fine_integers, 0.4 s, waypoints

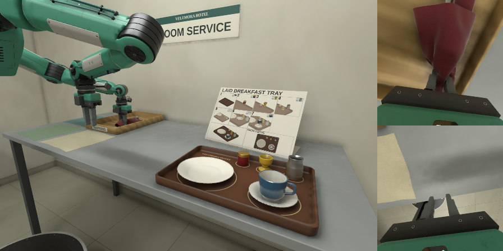R 290 -246 141, 0 -1 -100, -1 -100 1, 30. L 631 -41 33, -3 -1 -100, 10 -99 0, 18. Base. Camera -182 -993 335, 83 49 -25, 51 -86 0
28975,-24568,14130,31307,-107,2,3030,63069,-4115,3273,31318,1607,-398,1781,0,0,0

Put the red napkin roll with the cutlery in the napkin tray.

29014,-24576,14116,31315,-107,0,3030,62977,-4199,2955,31359,-405,-471,1468,3,-14,1
